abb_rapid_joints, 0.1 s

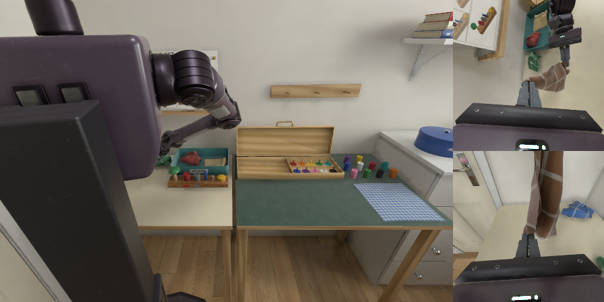R joints 52 30 -95 83 -9 10 48, 487 96 962, 20 87 -45, 98 -21 2, 2. L joints 32 63 -22 116 -66 -6 10, 526 189 1185, 47 -54 -69, -74 18 -64, 2. Torso joints 900. Base. Camera -431 -188 1482, 86 -19 -48, -23 -97 -2
T_ROB_R: MoveAbsJ [52.0,30.0,-94.6,82.7,-9.0,10.4,48.4], vmax, fine, tool0;
T_ROB_R: g_MoveTo 1.8;
T_ROB_L: MoveAbsJ [31.7,62.6,-22.0,116.1,-65.6,-5.6,10.3], vmax, fine, tool0;
T_ROB_L: g_MoveTo 1.7;
Set_torso [899.6];
Set_base [0.0,0.0,0.0];

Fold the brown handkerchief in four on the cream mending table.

T_ROB_R: MoveAbsJ [54.4,33.2,-95.2,90.1,-13.0,1.1,49.8], vmax, fine, tool0;
T_ROB_R: g_MoveTo 0.0;
T_ROB_L: MoveAbsJ [31.7,63.6,-22.8,115.9,-67.2,-6.4,11.0], vmax, fine, tool0;
T_ROB_L: g_MoveTo 0.0;
Set_base [0.1,0.2,0.0];
